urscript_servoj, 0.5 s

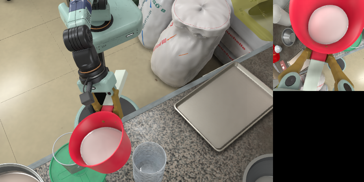R joints 28 37 53 17 66 17, 484 -158 430, 49 4 -87, -65 -65 -40, 27. Torso joints 838. Camera 860 -296 1154, -47 27 -84, 50 86 0
servoj([0.4896, 0.6390, 0.9272, 0.2970, 1.1506, 0.3027])
rq_move(187)
set_torso([0.838])

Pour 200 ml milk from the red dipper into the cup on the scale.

servoj([0.5623, 0.5409, 1.1620, 0.4508, 0.9951, 0.1288])
rq_move(255)
